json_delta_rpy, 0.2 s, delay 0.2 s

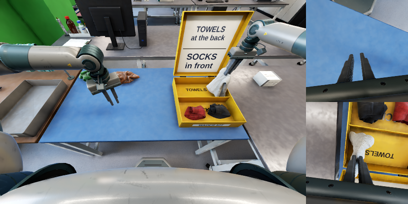R 688 -504 201, 0 0 -100, 0 100 0, 9. L 458 213 192, 0 0 -100, -49 87 0, 20. Base. Head 0 54. Camera 129 -1 651, 58 0 -82, 0 -100 0

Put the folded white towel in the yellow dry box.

{"right": {"grip": 0.04}}
